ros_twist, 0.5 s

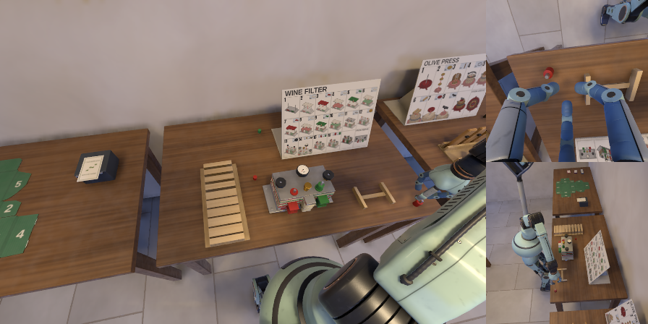R 228 -487 100, 1 0 -100, 59 80 0, 28, tips 0 -22 147, 19 11 147, -19 11 146. Base. Head -10 56. Camera 39 197 754, 55 -10 -83, -17 -98 0

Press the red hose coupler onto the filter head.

twist: {linear: {x: -0.017, y: -0.081, z: -0.028}, angular: {x: 0.01, y: 0.00, z: -0.11}}
gripper: {position: 0.028}
thumb: {thumb_x: 0.000, thumb_y: 0.000, thumb_z: 0.000}
index: {index_x: 0.000, index_y: 0.000, index_z: 0.000}
middle: {middle_x: 0.000, middle_y: 0.000, middle_z: 0.000}
cmd_vel: {linear: {x: 0.000, y: 0.000}, angular: {z: 0.000}}
head: {pan: 0.00, tilt: 0.00}
